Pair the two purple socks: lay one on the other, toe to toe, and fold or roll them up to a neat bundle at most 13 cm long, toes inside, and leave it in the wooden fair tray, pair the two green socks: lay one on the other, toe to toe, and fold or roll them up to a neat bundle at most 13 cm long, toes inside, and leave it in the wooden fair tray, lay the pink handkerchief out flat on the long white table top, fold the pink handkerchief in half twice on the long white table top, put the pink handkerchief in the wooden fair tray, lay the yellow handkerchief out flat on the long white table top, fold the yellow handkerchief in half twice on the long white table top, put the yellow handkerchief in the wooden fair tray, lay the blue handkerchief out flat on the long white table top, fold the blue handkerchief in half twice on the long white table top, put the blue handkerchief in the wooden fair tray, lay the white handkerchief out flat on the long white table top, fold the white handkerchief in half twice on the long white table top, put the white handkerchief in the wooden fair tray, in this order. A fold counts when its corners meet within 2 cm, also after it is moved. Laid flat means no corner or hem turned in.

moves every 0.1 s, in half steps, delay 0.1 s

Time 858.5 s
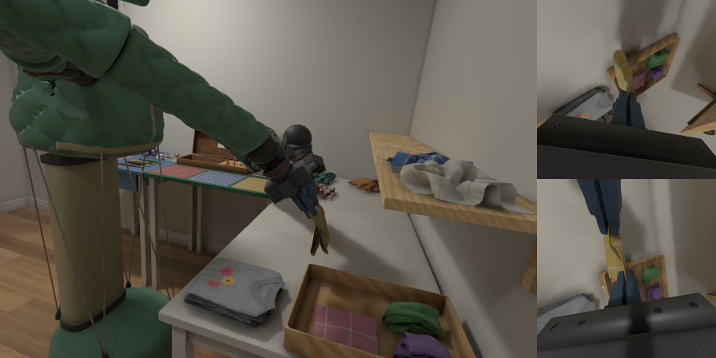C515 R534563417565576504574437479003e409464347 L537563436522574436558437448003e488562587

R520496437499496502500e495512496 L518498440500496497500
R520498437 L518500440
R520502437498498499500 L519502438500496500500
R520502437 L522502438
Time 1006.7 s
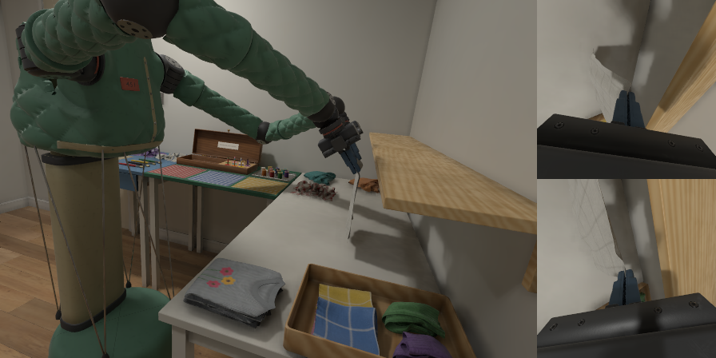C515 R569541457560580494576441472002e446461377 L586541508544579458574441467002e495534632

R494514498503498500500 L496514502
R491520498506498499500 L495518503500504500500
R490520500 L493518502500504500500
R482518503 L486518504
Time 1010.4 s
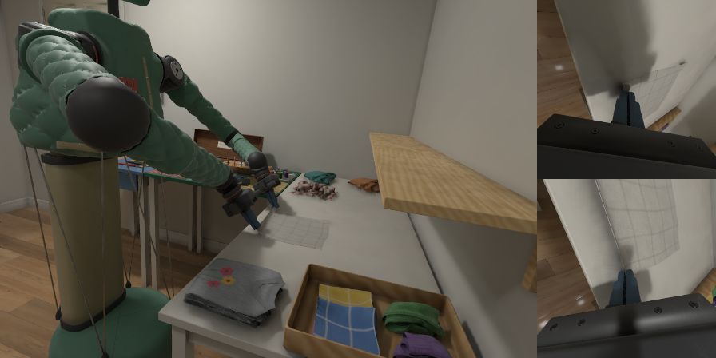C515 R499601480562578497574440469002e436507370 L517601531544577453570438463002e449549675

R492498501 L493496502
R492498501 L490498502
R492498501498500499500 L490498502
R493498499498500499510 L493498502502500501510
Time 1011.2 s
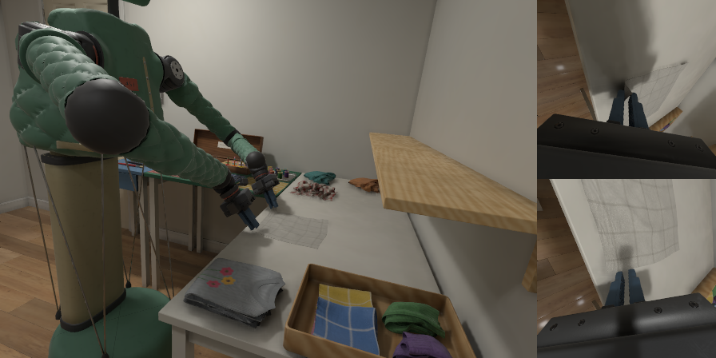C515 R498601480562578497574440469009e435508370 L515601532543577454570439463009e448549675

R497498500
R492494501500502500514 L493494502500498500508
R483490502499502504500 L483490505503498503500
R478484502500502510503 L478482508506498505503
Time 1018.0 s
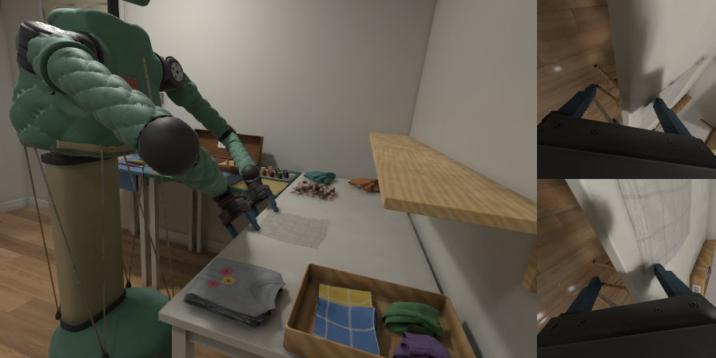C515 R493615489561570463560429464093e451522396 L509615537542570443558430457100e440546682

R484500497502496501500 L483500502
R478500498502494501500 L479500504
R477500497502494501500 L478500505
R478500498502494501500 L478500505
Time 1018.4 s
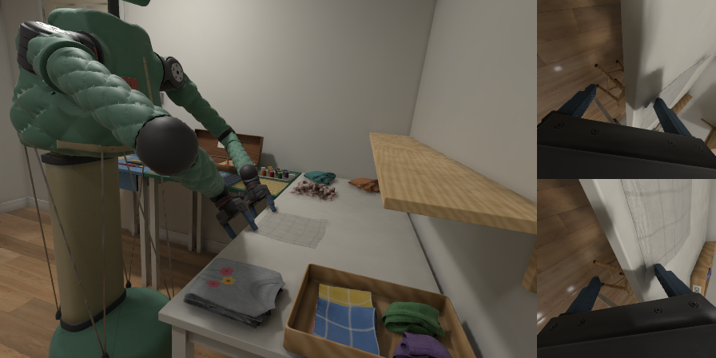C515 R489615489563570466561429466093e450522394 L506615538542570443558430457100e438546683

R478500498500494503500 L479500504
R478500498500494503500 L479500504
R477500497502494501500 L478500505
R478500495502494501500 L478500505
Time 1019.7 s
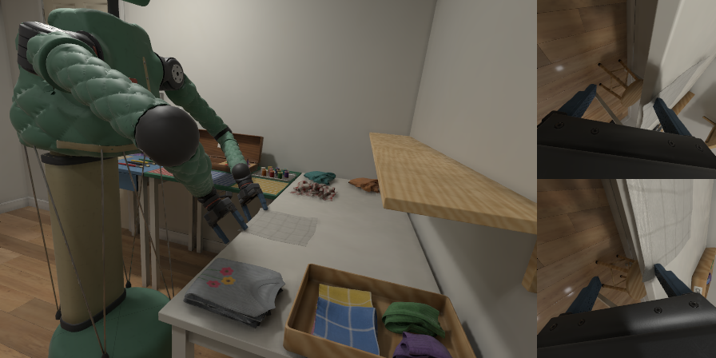C515 R481615488565571472564429471093e451517393 L498615540542570443558430457100e433545686

R504480498 L502482494
R504484495499500502491 L503484493500500500489
R513484493 L510482488
R519486492500500500491 L515484484500500500488
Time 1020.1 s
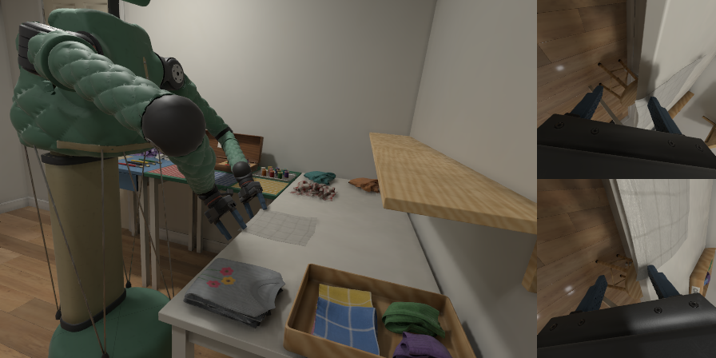C515 R482612488564571472565430472071e454511394 L499612539542571443558431457077e434545686

R526488487 L520486478
R526490487500500500490 L522488476500500500489e529510477
R523488488 L519486479e529506480
R518486491500500500492 L514486486500500500491e520506485
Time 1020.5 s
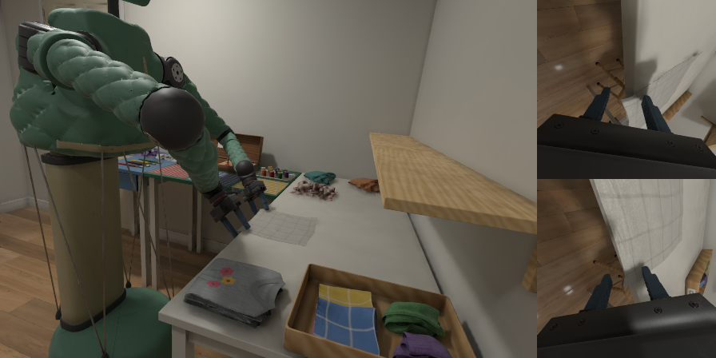C515 R488610485564571472566430472052e454507392 L504609535542571443558431457054e439547682

R508484496 L503486493
R500482500501500498492 L497482497500500500491
R493482502 L493482502
R494480501500500500493 L496470502500500497490
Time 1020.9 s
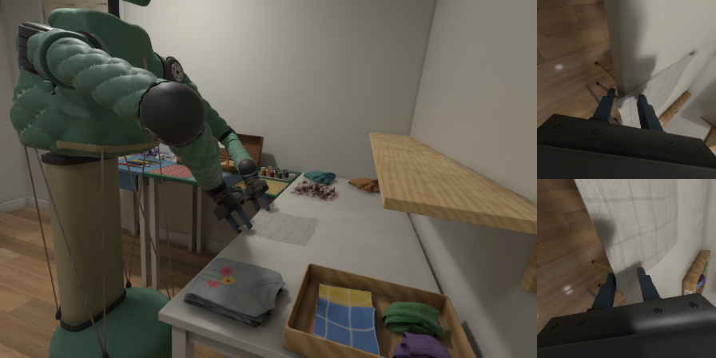C515 R490607485564571472566430472036e454505391 L505608534541571443559432457038e440547682

R492484501500500500500 L495474503500500497492
R493484499500500500492 L497478503500500497493
R492490501 L495486503
R492492501500500500489 L493490505500500500484
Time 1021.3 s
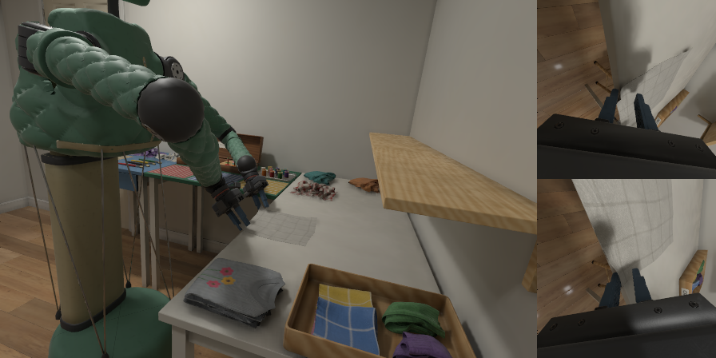C515 R488604485564572472566430472022e454504390 L504604534542571443558431457027e440545683

R489498504 L491498505
R486502504498500499489 L488504506500500500489
R486506504 L486506504
R489506501 L489506504
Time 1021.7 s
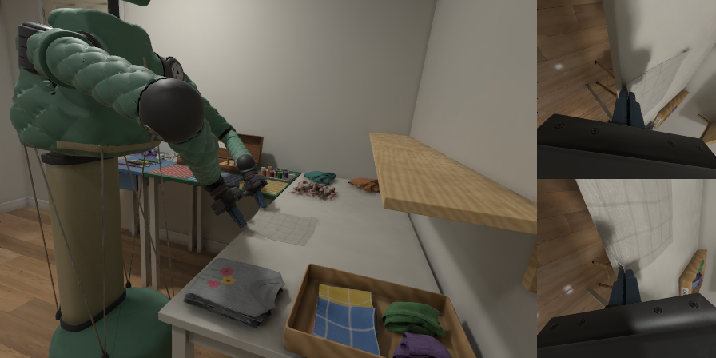C515 R487604486564571472566430472002e454505391 L503604536542571443558431457002e438544684

R494504501
hold
hold
hold
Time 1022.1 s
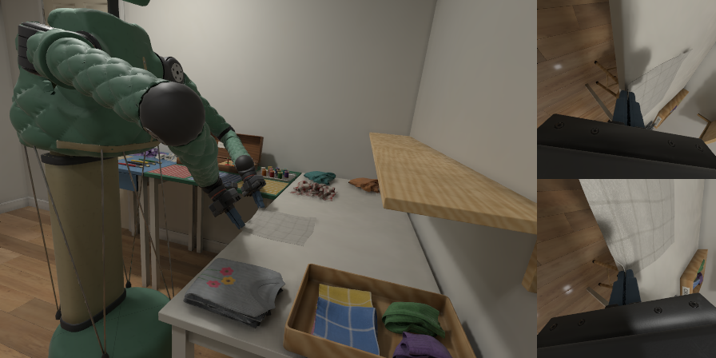C515 R486605486564571472566430472002e454506392 L502604536542570443558430457002e438544685

hold
R498490499503500503500 L498494499505500504500
R501480498506500505500 L501486498505500507500e526488493
R507474495505500507500 L505480497505500509500
R509472495505500507500e499470489 L509474495504500508500
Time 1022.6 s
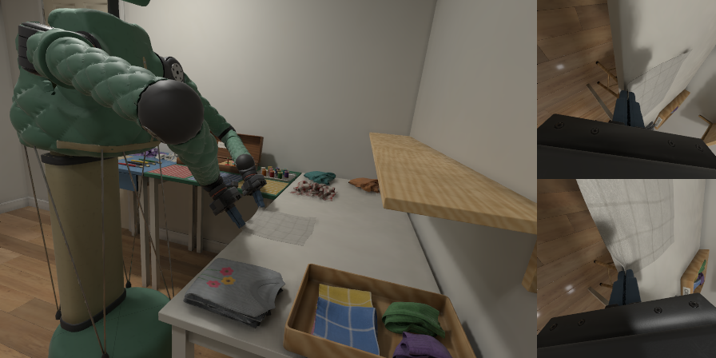C515 R486603486562573473567432470002e453503389 L503603536540573444560433456002e441542684

R512472494505500507500 L512472494507500508500
R513470493504500508500 L515470494507500508500
R516470490507500513500 L519468492507498513500
R522466489511498519500 L520466491509496518500
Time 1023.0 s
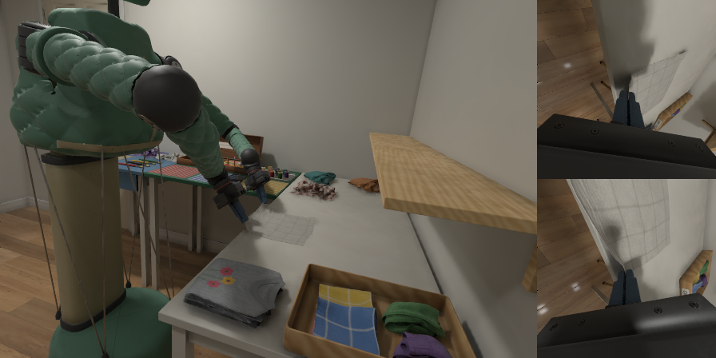C515 R489597485558578476571437469002e452496386 L506598535536577447564439454002e447541682

R524466489511498522500 L524464489511496522500
R528464487511498522500 L530462485511498522500
R531466487511498522500 L534464486511498522500
R533468488511498522500 L533468488511496522500e555502457
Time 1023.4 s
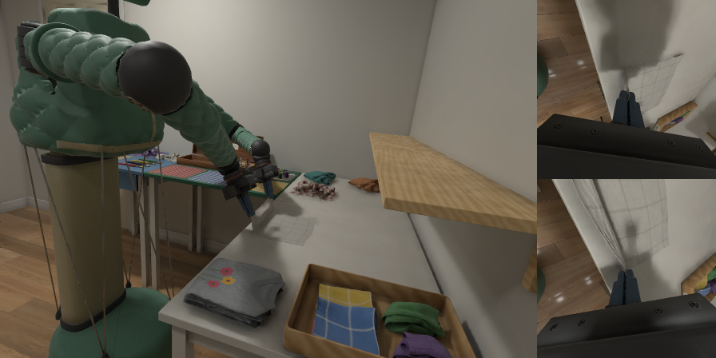C515 R495591483546587483580451465002e449488380 L512591533524585454573453451002e456541675

R533474488512498523500e493468489 L531472487512496523500
R530478488512498523500 L533476488512496523500
R531480487514500524500 L533478485511496524500
R531484487513500526500 L531482487510496526500
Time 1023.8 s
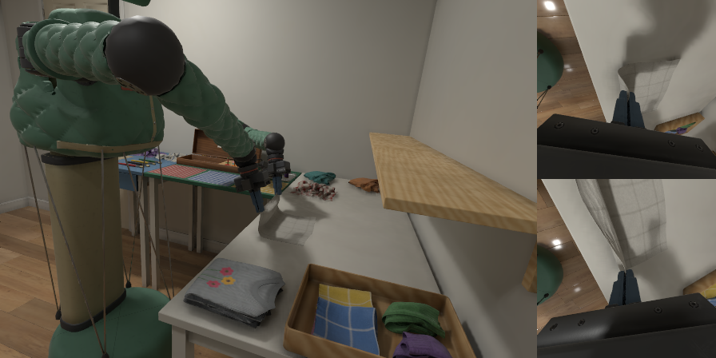C515 R503586480530595491587468463002e446481377 L519586530511592462581470450002e466541666

R533484485513498526500 L533484485510496526500
R531486487512498523500 L534488486510496523500
R519492492507500513500 L520492491507498513500
L505494497503498505500
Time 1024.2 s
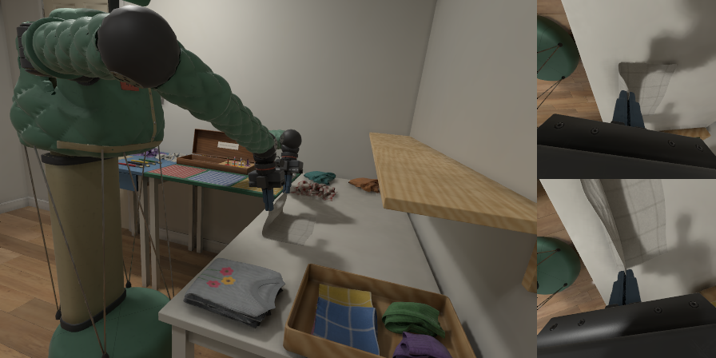C515 R510583477514599500591487461002e446480376 L527583527495595468586488451002e474542657

hold
hold
hold
hold
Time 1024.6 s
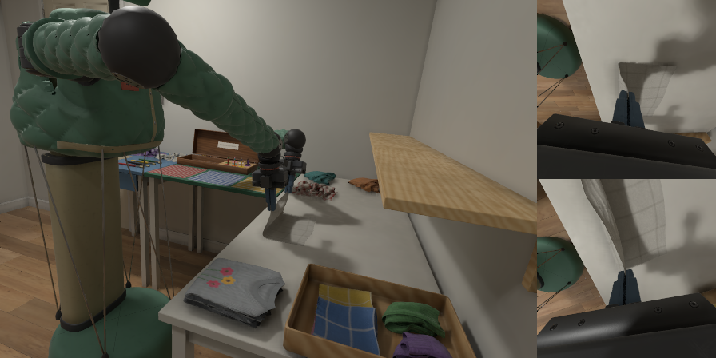C515 R510583478513599500591488461002e446480376 L527583528494595469587489452002e474542657

hold
L500498497
L498498499
hold
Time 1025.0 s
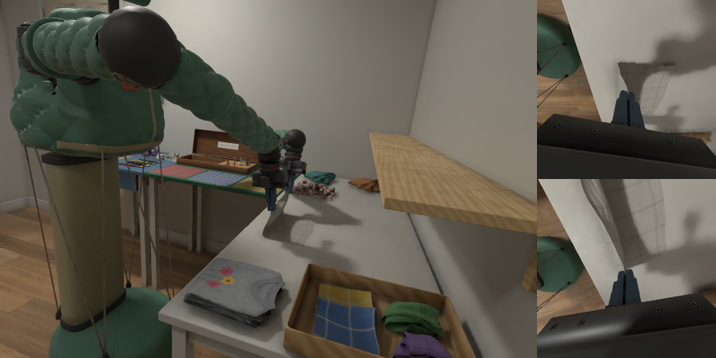C515 R510583477513599500591488461002e446480376 L527583527494595469587489452002e474542657

hold
hold
R518506491507498511500 L518506491504498511500
R537514483512498523500 L535514485507494523500
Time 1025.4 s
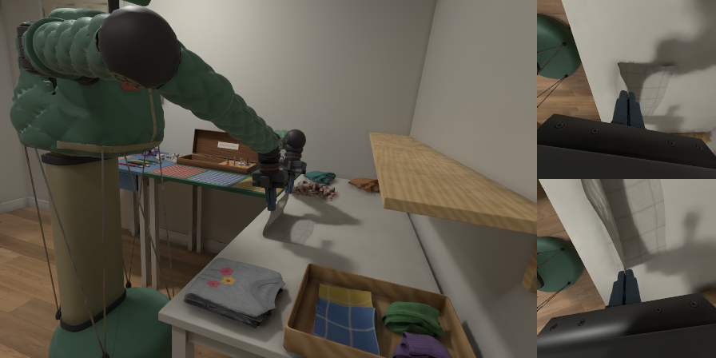C515 R511584477511599501592490462002e446481376 L528584527492595470587492452002e475543655

R545522480516498528500 L545520480507492529500
R541524481514498527500e517538524 L542522483509492528500
R537522483514498527500e520540529 L535522485509494528500
R533520485513498526500 L528520487507494526500
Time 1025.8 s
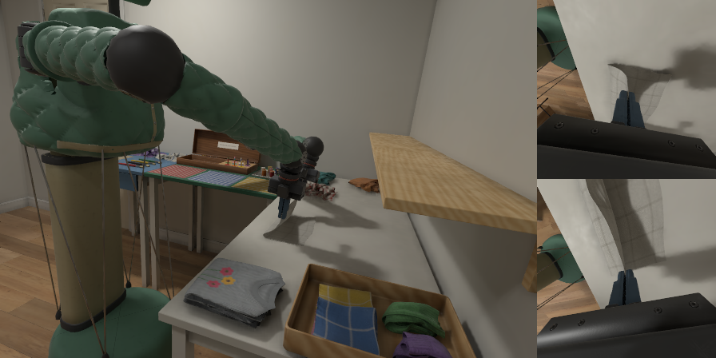C515 R520588474492599510592511463002e447486378 L537588524476593474589511456002e480545646

R528524487511500522500 L528522487507494523500
R528524487509500518500 L530524488508494519500
R527530486507500516500 L527528489507496516500
R524532489507500516500 L523530488507496516500
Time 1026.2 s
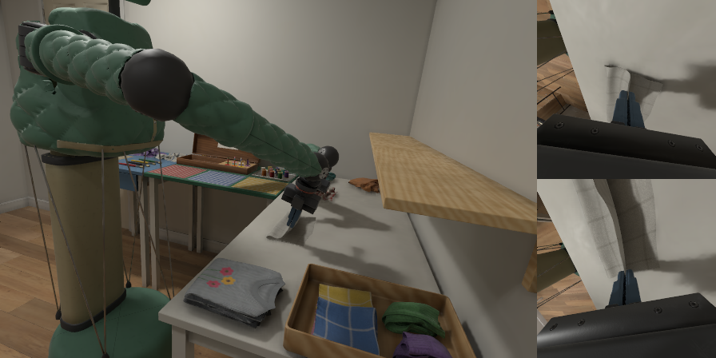C515 R527594471477596518589528465002e450493382 L544594521461589477588528461002e485547635

R522532489507500516500 L522534489506496518500
R519530489509500515500 L518532491506496518500
R509518495505500509500 L509516495
R500506497 L501502498
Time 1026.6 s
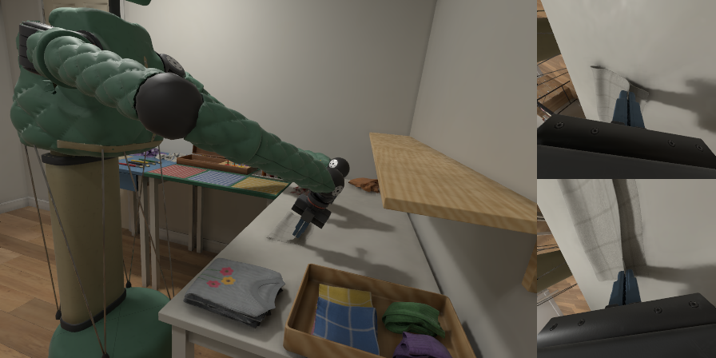C515 R532601469466591523585540467002e453502388 L548602519451584480584541465002e489549625

hold
hold
R498496499
L500498497
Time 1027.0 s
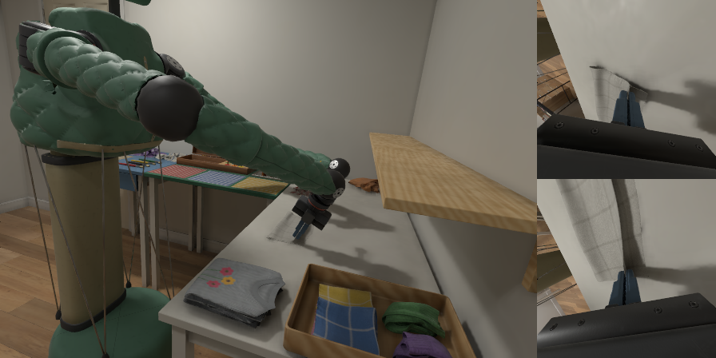C515 R532602469466591523585541467002e453503389 L548602520451585480584540465002e489549624

hold
R500498497 L500498497
R498496499
L498496499
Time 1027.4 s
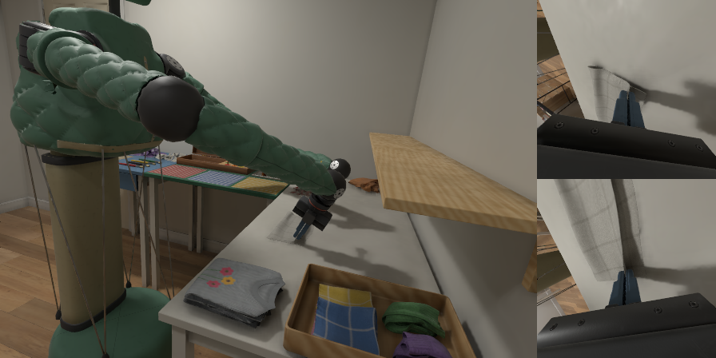C515 R532602469466591523585541467002e453503389 L549602519451585480584540465002e489549624

hold
hold
R503496497500500500510 L503496497500500500510
R508496496500502500520 L508494496502500501520
R511496496 L511494496
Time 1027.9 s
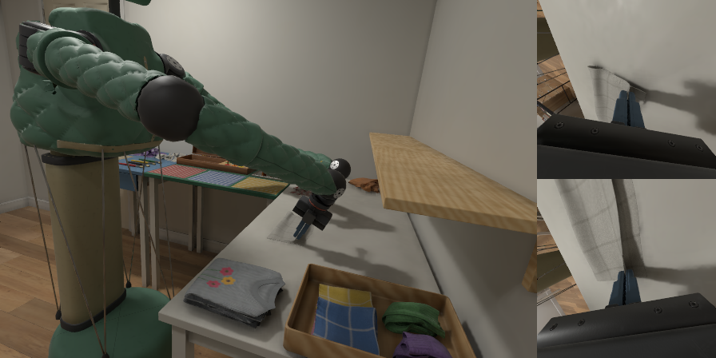C515 R532602469466591523585541467002e453503390 L549602519451585480584540465002e489549623

R511496496499500502508 L511494496500500500513
R512494494 L512492494
R512492494500500500503 L515490494
R515492491 L518490494
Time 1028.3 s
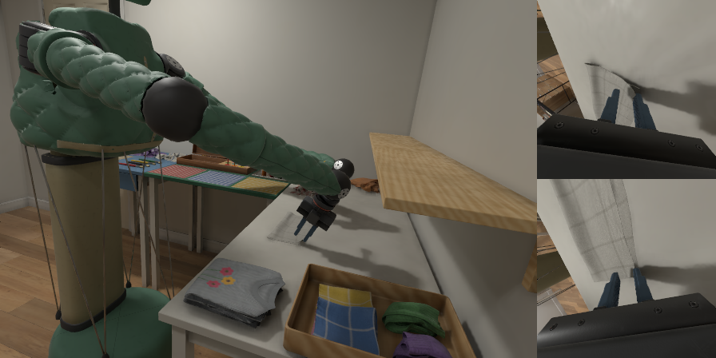C515 R536601468465591523585541466027e455503392 L553601518450584480584541465025e491548620

R516490493500500500503 L518490494500500500505
R513488493 L515488494
R509488495500500497509 L510488498501500498500
R501484498496496492500 L504484501499504492500
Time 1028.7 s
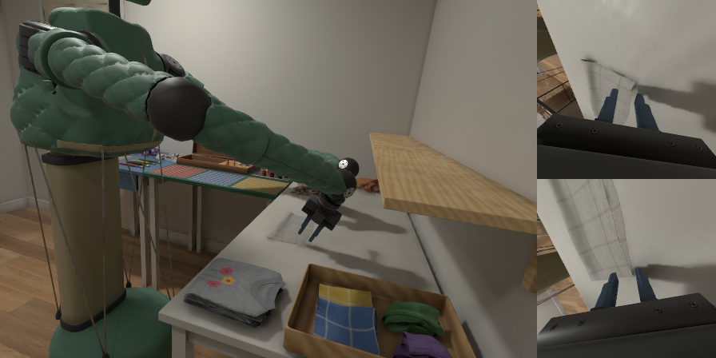C515 R539600466465591523584541466039e456502393 L556599517450584480584541465030e493546618

R496480502493492487509 L501480506494506485505
R491474505491490482500 L497472510494508482500
R488468508491490482509 L493468518495508481500
R483460512491488482500 L491460521495508481500
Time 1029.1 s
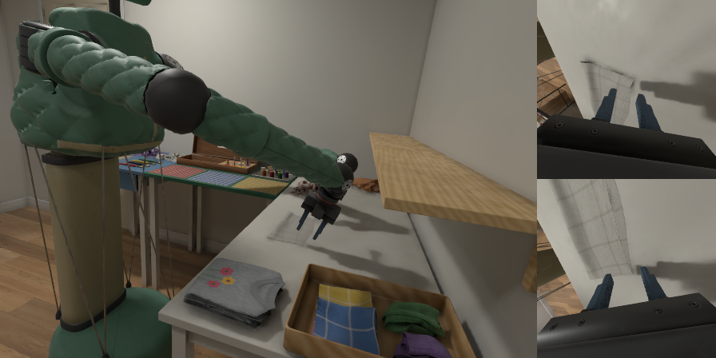C515 R539596467473595517590531469057e455496390 L557595519458588479586531460035e492544624

R477458515491488482509e504464495 L487458526494508482505
R474454520491490482500 L483452527493508484500
R471454520491492485500 L479452529493506484500
R479468514495494491500 L486466520496504489500
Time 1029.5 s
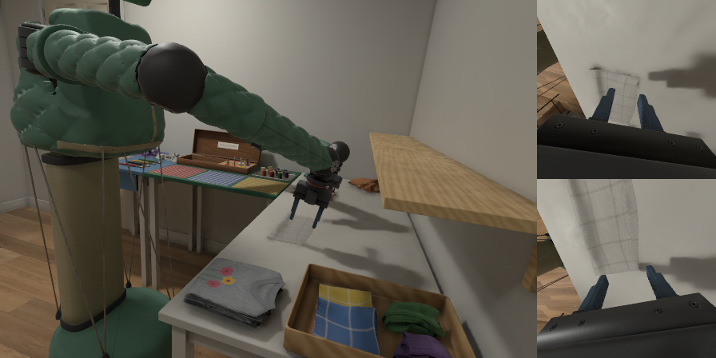C515 R534587471484598509595517475066e454486386 L554587524469592477587518454040e489541636

hold
hold
hold
hold
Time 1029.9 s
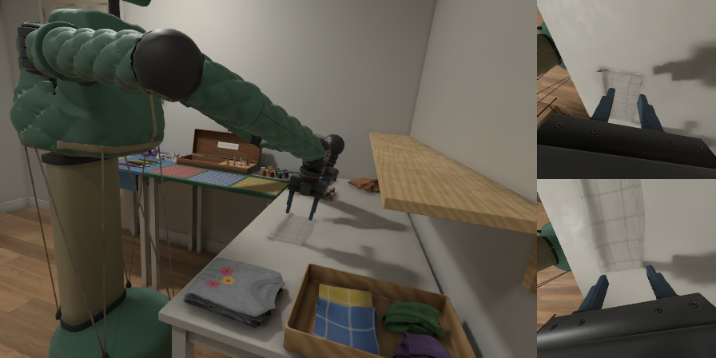C515 R533585472487599507596514476066e454485386 L553584526472593476587514452040e489541637

hold
R493494502 L493494502
R493494502 L493494502
R494494501 L494494501
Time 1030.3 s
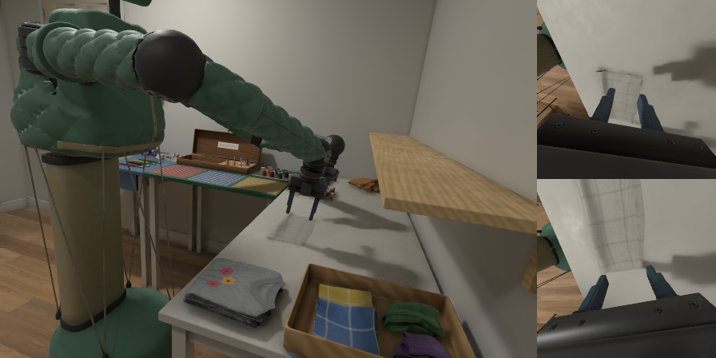C515 R532585473487599507596514476066e454485386 L553584527472593476587514452040e488540638

hold
hold
hold
R500498510500488497504 L497492513498502496500
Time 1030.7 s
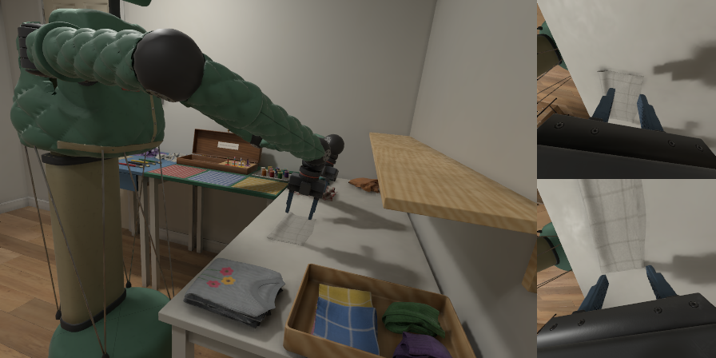C515 R532584473487599507596514476066e454485386 L553584527472593476587514452040e488540638

R501498521500476497508 L497488529493506492500
R500498526499472494500 L495486537492506491500
R501498524499472494513 L495488535493506492500
R501500521499472494500 L493488531493506492500
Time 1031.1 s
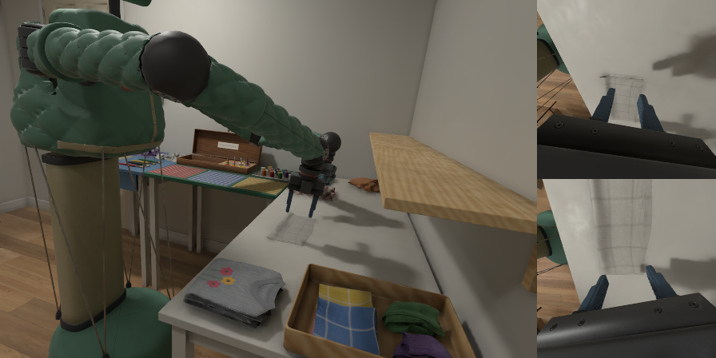C515 R533585477489599505599512492066e456485388 L553582532475593473586508449040e486539644

R501500521500470497516 L493488531492506491503
R501502521498470496500 L491490531492508491500
R501500521499472494504 L489490532493508492500
R501502521499472494500 L486490530493506492500
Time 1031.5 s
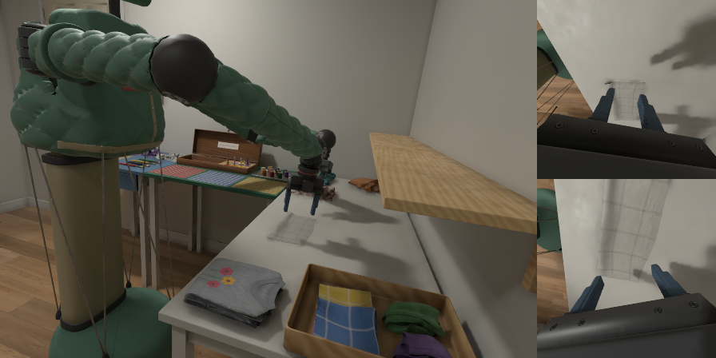C515 R533585482491600501599509513088e458485392 L551581539480593470583500444043e482537652

R501502518499472494504 L486490527493506492500
R500502516498470496500 L484494526492506491500
R502502514500472497505e514504524 L484494523492506491500
R500504516501472496500 L484494523493506492500
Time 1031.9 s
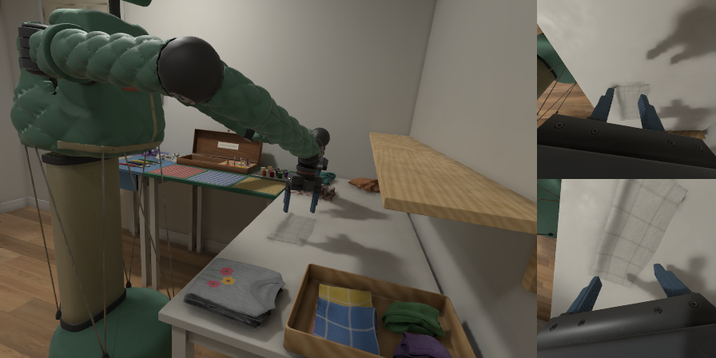C515 R534586486494600499593506536097e461485396 L548579546485592465580491441043e475535662

R500504516499472494500 L481496521493508492500
R500504513500472497500 L478496521492508491500
R500504513501472498500 L472496521493506489500
R500508513501472498500 L468498523493506489500
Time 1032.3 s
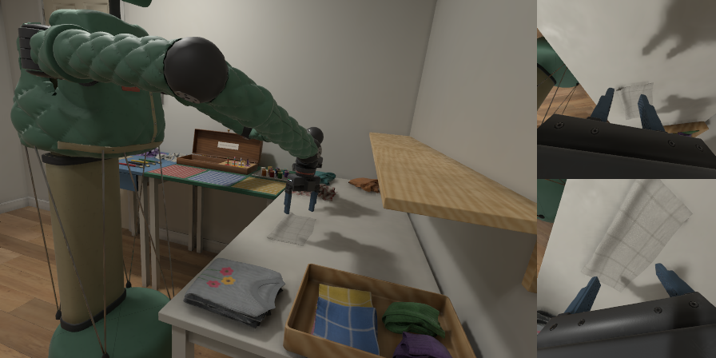C515 R535588489497600499584504554097e462485398 L544579551489591461576482437043e469533670

R499510514501472498500 L464500522492506491500
R499512514501470498500 L460502524492506491500
R500514513501470498500 L459502526492506491500
R498516512501472498500 L458502523493506489500
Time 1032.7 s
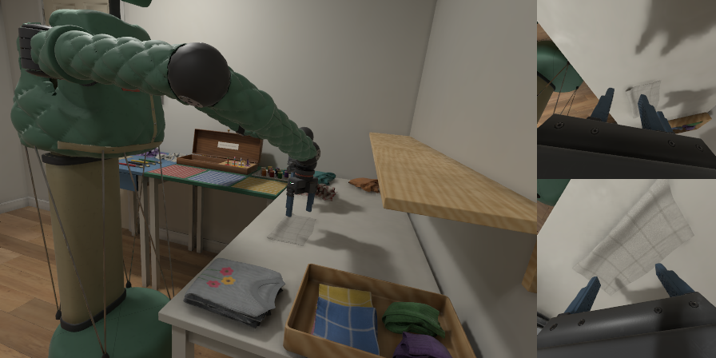C515 R535591492498600499570502571097e463487401 L537580556493590456571474435043e461529679

R498518512501472498503 L458502523493506489503
R498518509501472498500 L461502520492508491500
R498518509501472498500 L464502520492506491500
R499518507501472498500 L467500515492506491500
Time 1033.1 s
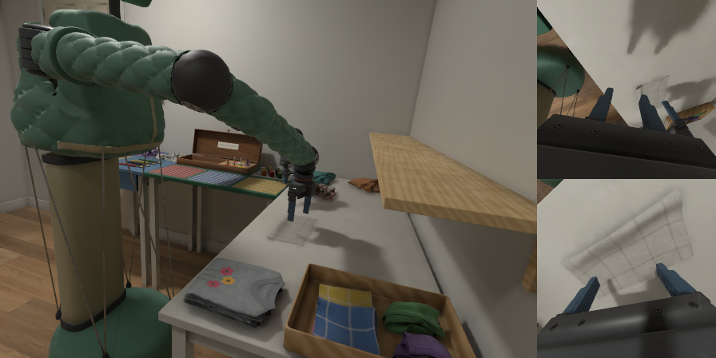C515 R535595495499600499554501584100e464490403 L529581560498587452566465434046e454523687

R499518504501472498500 L472500513493506489500
R499518502501472498500 L480500509493506489500
R499518502501474498500 L486498504493506492500
R499518502500482500500 L493496499497504495500
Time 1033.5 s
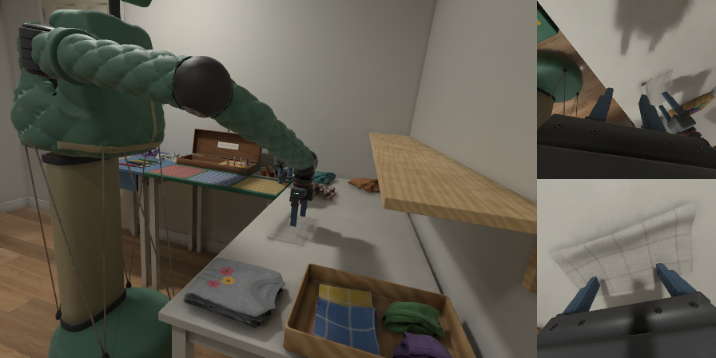C515 R536600496500600500536500593100e464493404 L525582562501585447560457433046e449518692

R497518500500492500500
R497518500500496500500
R497516497 L497496500
R498508499
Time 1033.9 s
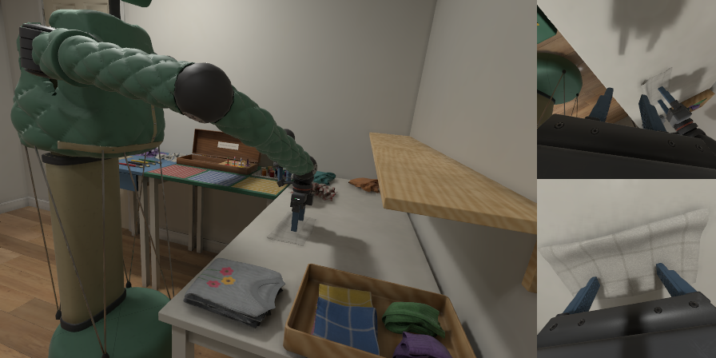C515 R536604496500600500532500595100e465495405 L525582563502585447560456433046e449518692

hold
hold
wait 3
R497498497 L500498497
R498498496
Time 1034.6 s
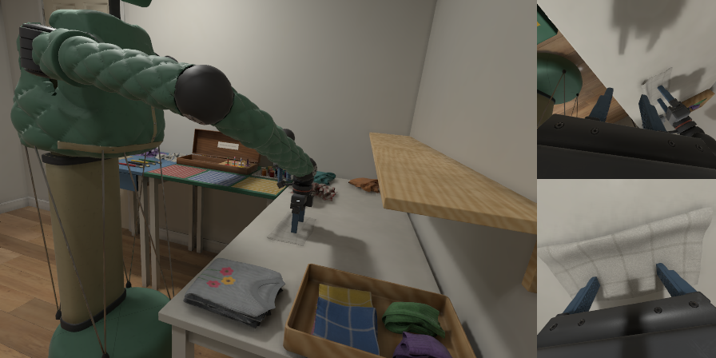C515 R536605496500600500532500595100e464496405 L525582563502585447560456433046e449518692

hold
hold
R497498500
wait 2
R498500499
R498502499
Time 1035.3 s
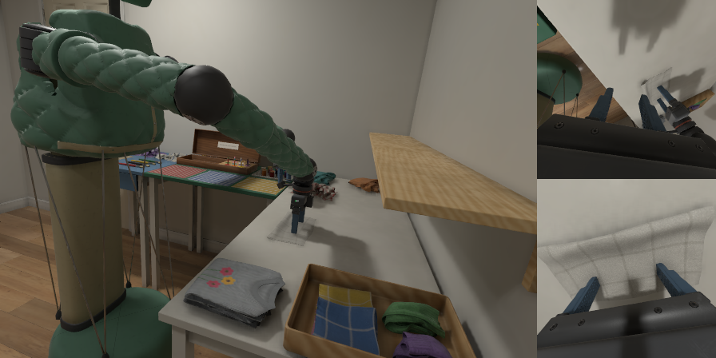C515 R536605496500600500532500595100e464496405 L525582562502585447560456433046e449518692

R497502500
R496502499
R497502497
R498502499
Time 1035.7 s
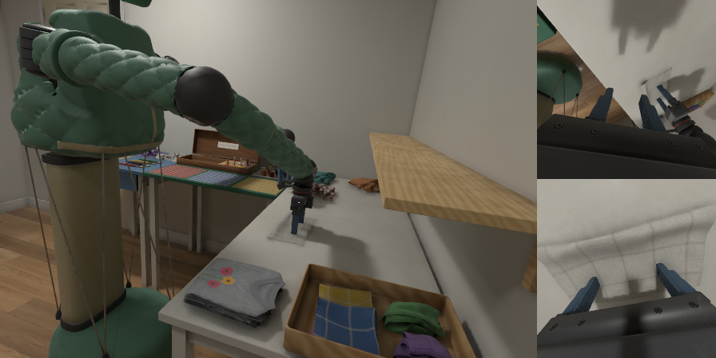C515 R536606496500600500532500595100e464496406 L525582562502585447560456433046e449518692

R498502499
hold
L498498499
hold
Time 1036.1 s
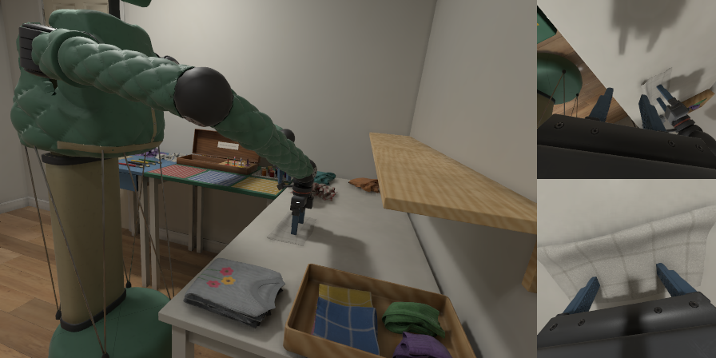C515 R536606496500600500532500595100e464497406 L525582562502585447560456433046e449518692

hold
hold
R497502497500510500500
R497502497500520500500
R494502498500526500500
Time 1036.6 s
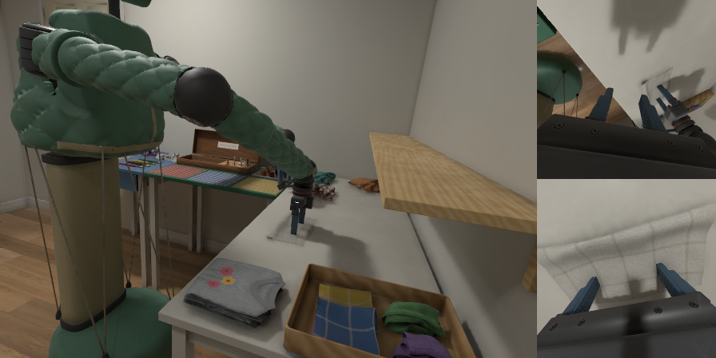C515 R536606496500600500536500593100e464497406 L525582562502585447560456433046e449519692

R494502498500528500500
R494500498498528499500
R494500498498528499500
R494502498500528500500
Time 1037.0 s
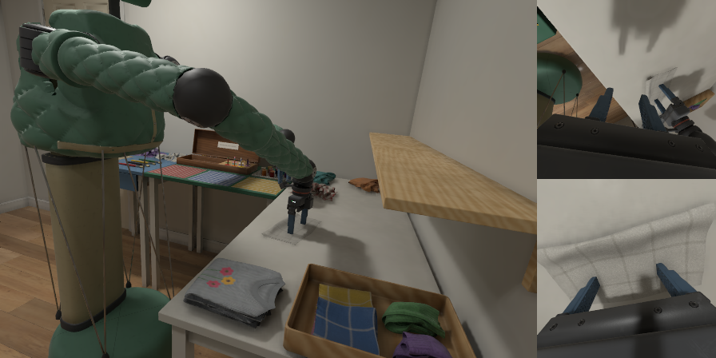C515 R535606496500600500555500583100e464497405 L525582562502585447560456433046e449519692

R494502498500528500500
R493502499500528500500
R491500498500528500500
R490502500500528500500
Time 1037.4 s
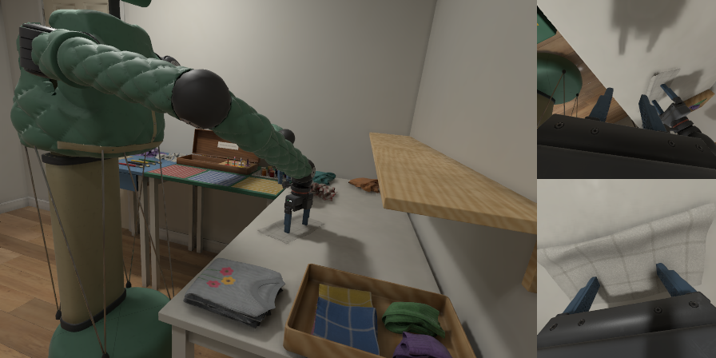C515 R534606496500600500569500572100e464498404 L525582562502585447560456433046e449519692

R492502501500528500500
R489502501500530500500
R489500501500530500500
R489502501500528500500
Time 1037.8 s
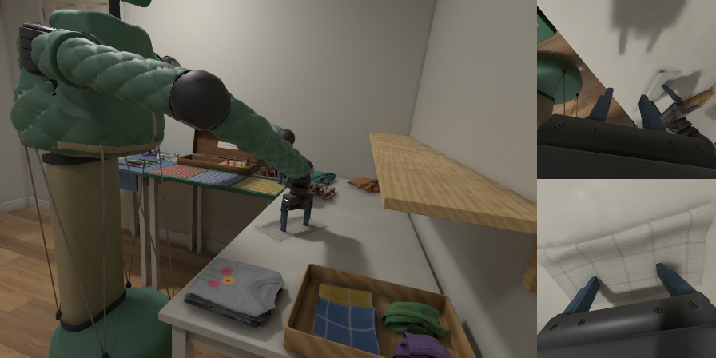C515 R533606496500600500582500557100e463498404 L525582562502585447560456433046e449519692

R489502501500528500500
R487502500500528500500
R487502500500528500500
R487502500500528500500
